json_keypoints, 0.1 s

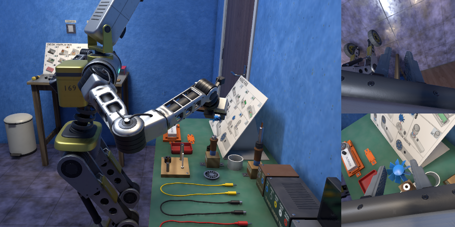R 486 -191 200, 37 67 -65, 88 -48 1, 46. L -118 534 113, 0 0 -100, 65 76 0, 27. Base. Camera 217 -1203 570, 9 94 -33, 100 -9 2
{"right": {"points": [442.2, -271.4, 277.7, 457.2, -175.5, 199.6, 515.5, -207.3, 200.0]}, "left": {"points": [-118.3, 534.1, 232.7, -102.8, 551.7, 112.7, -132.9, 516.0, 112.7]}, "base": [0.0, 0.0, 0.000]}

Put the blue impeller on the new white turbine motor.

{"right": {"points": [432.0, -226.4, 281.3, 437.8, -129.5, 203.7, 497.5, -154.3, 204.1]}, "base": [-0.1, 0.0, 0.000]}
